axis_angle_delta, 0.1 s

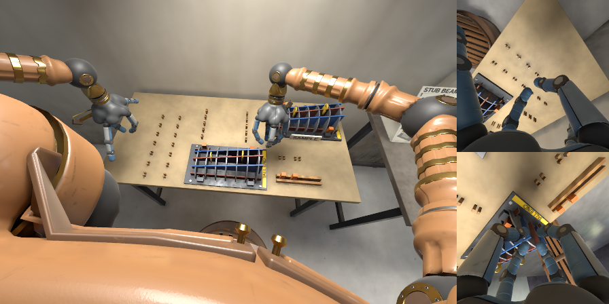R 561 -18 166, -41 -9 -91, -89 -19 42, 28, tips 0 -24 178, 25 0 179, 0 24 178, -25 0 179. L 408 570 216, 0 0 -100, -21 98 0, 13, tips 0 17 179, 146 0 158, 0 -16 178, -146 0 157. Base. Head 17 62. Camera 99 24 866, 45 14 -88, 29 -96 0

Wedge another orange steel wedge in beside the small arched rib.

right position: -2.3 -5.7 0.0; rotation: 0.01 1.00 0.00 1.6; gripper: 2.8; thumb: 0.0 0.0 0.0; index: 0.1 0.0 0.0; middle: 0.0 0.0 0.0; ring: 0.0 0.0 0.0
left position: 0.0 0.0 0.0; rotation: 0.86 0.52 -0.02 0.1; gripper: 1.3; thumb: 0.0 0.0 0.0; index: 0.0 0.0 0.0; middle: 0.0 0.0 0.0; ring: 0.0 0.0 0.0
base: 0.0 0.0 0.0
head: -0.1 0.0
